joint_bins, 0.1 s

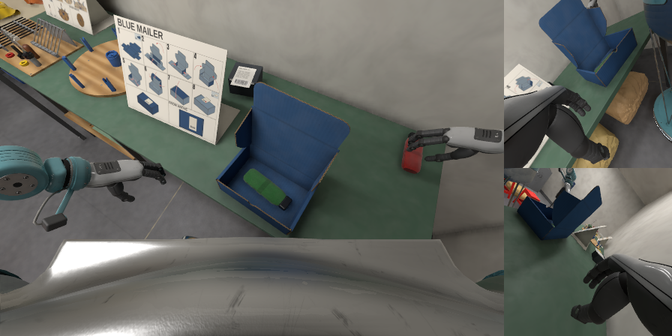R joints 5 47 29 83 96 -94 -80, 393 -470 932, 21 21 -95, 43 86 29, 46, tips 15 17 124, 21 78 126, 4 78 125. L joints 68 95 -95 137 76 -29 -12, 295 279 910, -3 -3 -100, -61 80 -1, 71, tips 15 -4 125, 22 -90 126, 4 -90 126. Torso joints 332. Base. Head 0 63. Camera 123 0 1368, 45 0 -89, 0 -100 0

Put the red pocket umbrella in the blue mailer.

142 132 114 113 117 134 116 206 128 124 128 128 132 128 128 132 128 128 128 128 128 128 128 128 189 128 128 128 128 128 128 128 128 128 128 128 128 128 128 128
